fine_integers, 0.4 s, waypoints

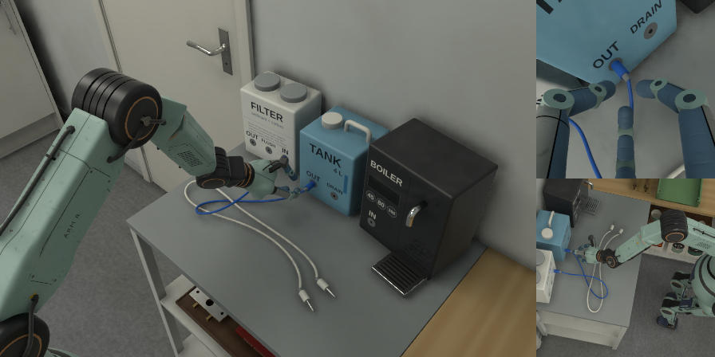R 638 204 85, 79 -6 -61, -57 -46 -68, 26, tips 0 -21 147, 18 10 146, -18 11 147. Camera 132 -526 943, 38 63 -68, 83 -55 -4
63837,20405,8547,-21187,13342,-10801,2583,0,-2071,14677,1832,1013,14645,-1828,1054,14670

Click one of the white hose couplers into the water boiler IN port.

62226,15213,8504,-17736,18149,-11730,2571,0,-2108,14631,1816,990,14637,-1822,1043,14672
